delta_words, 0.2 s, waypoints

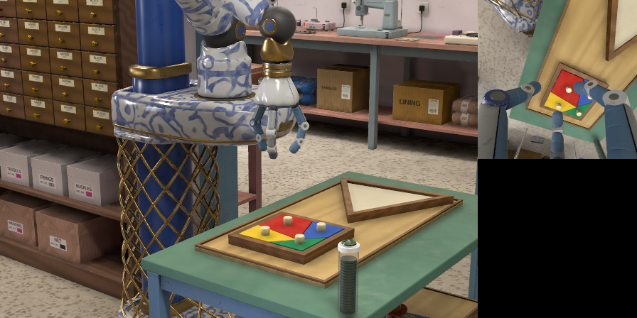R 73 403 1600, -1 100 -1, 72 0 -70, 56, tips 0 -36 147, 31 18 147, -31 18 147. Base. Camera 578, 0 26 97, 100 1 0

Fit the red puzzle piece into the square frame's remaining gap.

done
